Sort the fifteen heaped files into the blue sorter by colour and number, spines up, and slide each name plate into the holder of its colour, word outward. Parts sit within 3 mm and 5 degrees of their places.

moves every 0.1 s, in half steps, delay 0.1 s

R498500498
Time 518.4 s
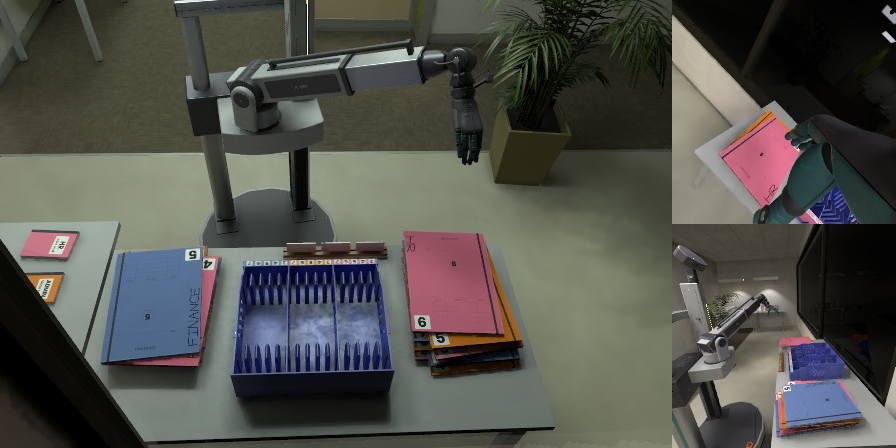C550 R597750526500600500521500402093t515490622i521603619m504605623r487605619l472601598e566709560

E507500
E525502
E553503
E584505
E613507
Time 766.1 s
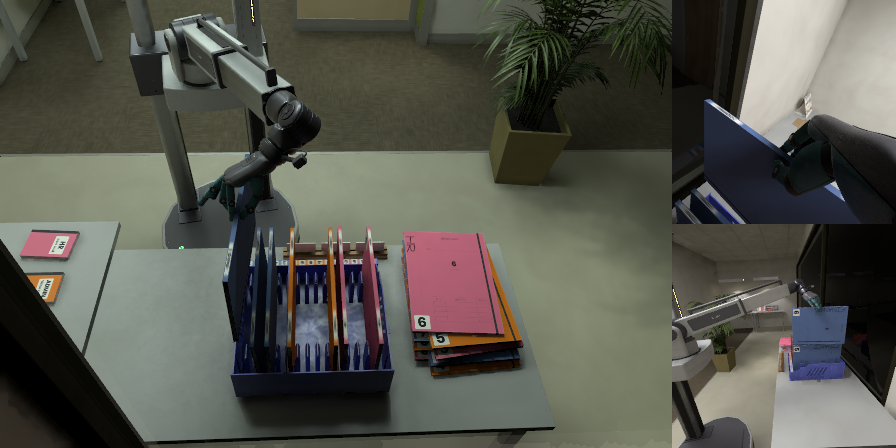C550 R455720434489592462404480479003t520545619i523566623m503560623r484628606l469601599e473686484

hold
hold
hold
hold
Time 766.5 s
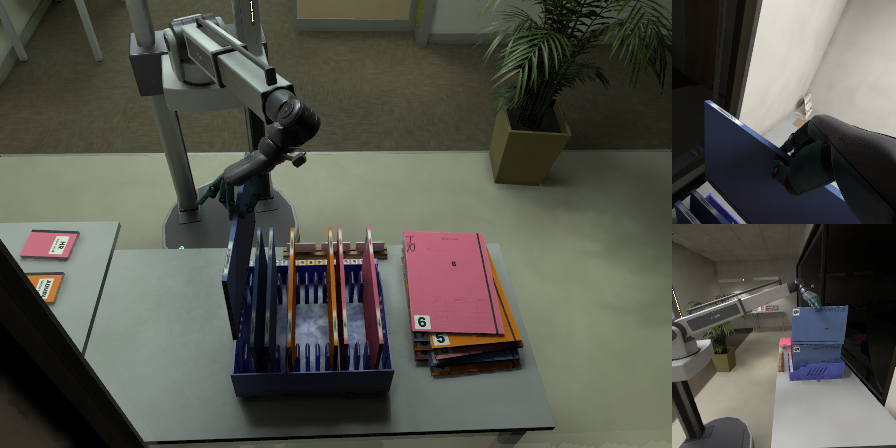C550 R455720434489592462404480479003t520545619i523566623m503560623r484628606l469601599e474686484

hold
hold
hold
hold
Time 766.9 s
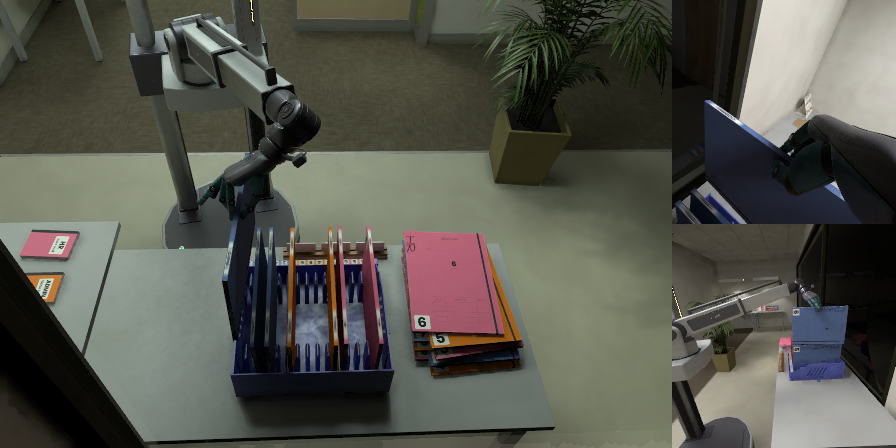C550 R455720434489592462404480479003t520545619i523566623m503560623r484628606l469601599e474686484

R491498507498494498500
R485498513496488496500
R485496511496490496500
hold
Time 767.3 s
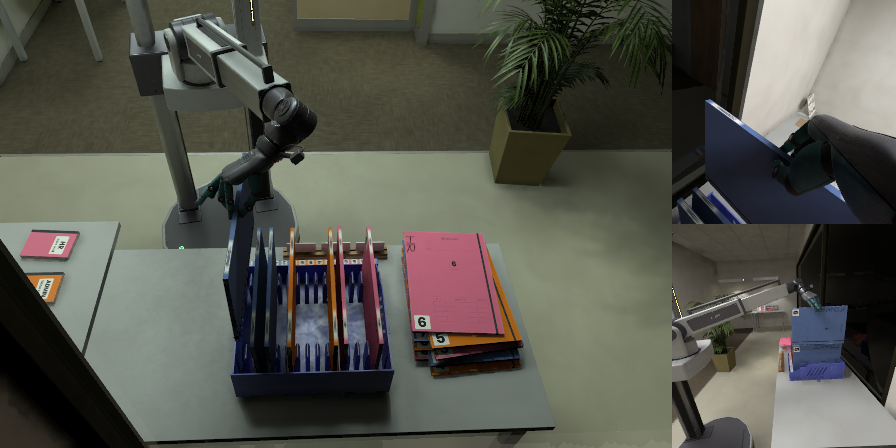C550 R453720436493591460405482474003t520545619i523566623m503560623r484628606l469601599e470686488

hold
R500504500
R500530500
R500560502
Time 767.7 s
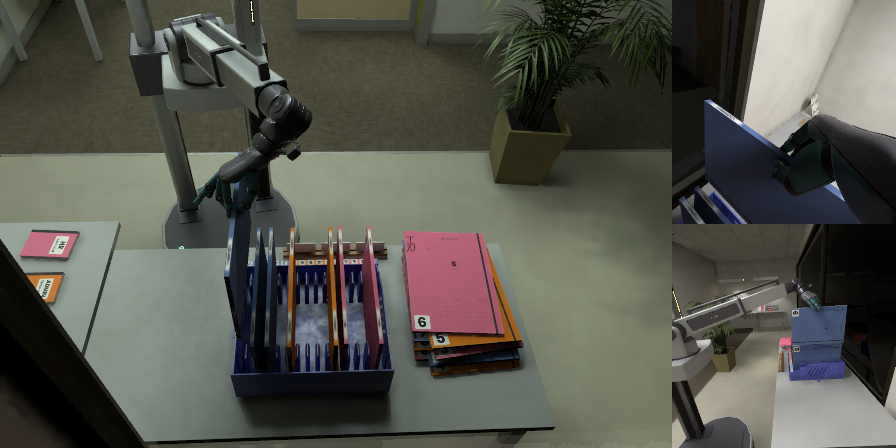C550 R453720436494591460405482473003t520545619i523566623m503560623r484628606l469601599e470688488

R502582502
R502592502
R502594502
R502590500
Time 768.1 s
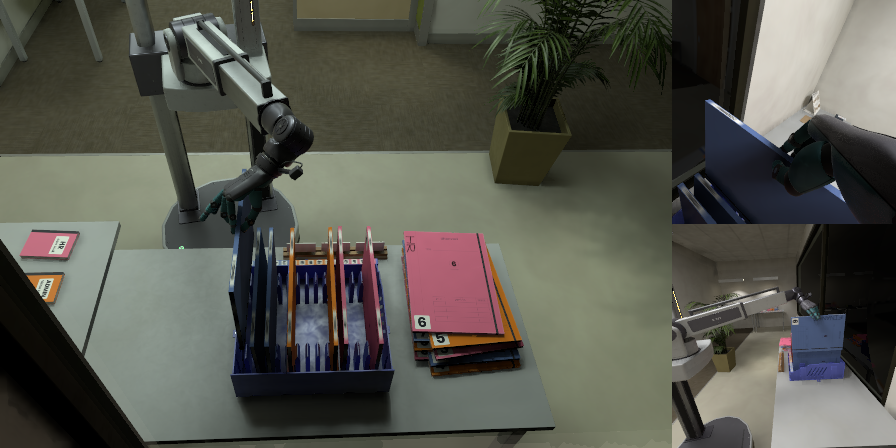C550 R454738437494591460405482473003t520545619i523566623m503560623r484628606l469601599e470705489

R500580500
R498566500
R498554498
R499544492
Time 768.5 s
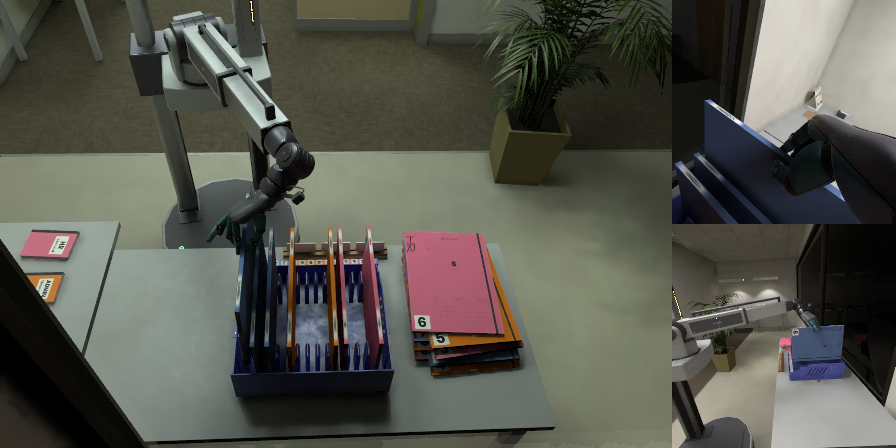C550 R454755437494591460405482474003t520545619i523566623m503560623r484628606l469601599e470718489

R499540486
R497538484
R497542486
R499548494
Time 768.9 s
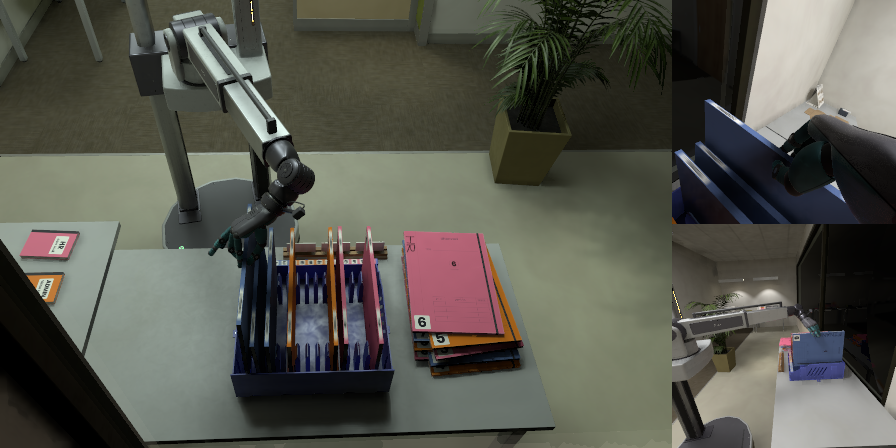C550 R454764434494591460405482474003t520545619i523566623m503560623r484628606l469601599e470726486

R498558502
R499560506
R499552508
R498538506
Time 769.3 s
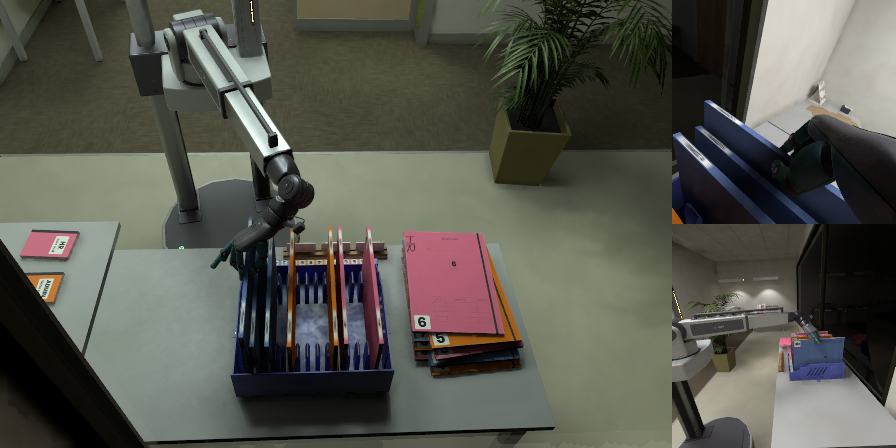C550 R454777434494591460405482473003t520545619i523566623m503560623r484628606l469601599e471737487

R498526504
R498514500
R498506500
hold
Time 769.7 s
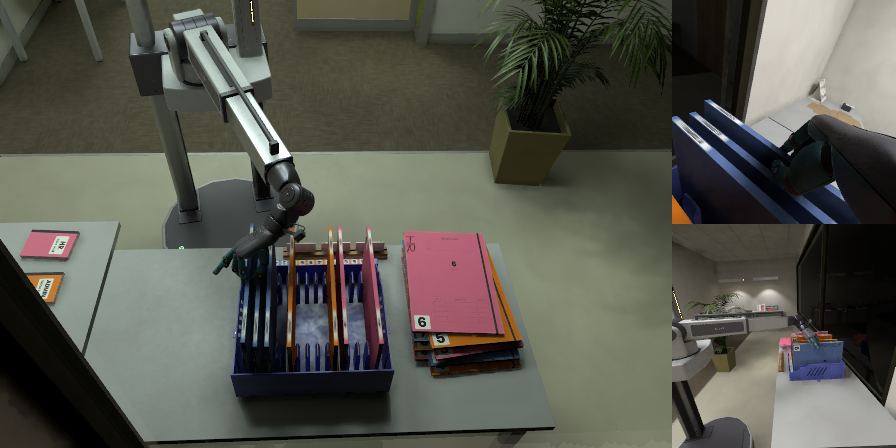C550 R454782435494591460405482473003t520545619i523566623m503560623r484628606l469601599e471740487

hold
hold
hold
hold
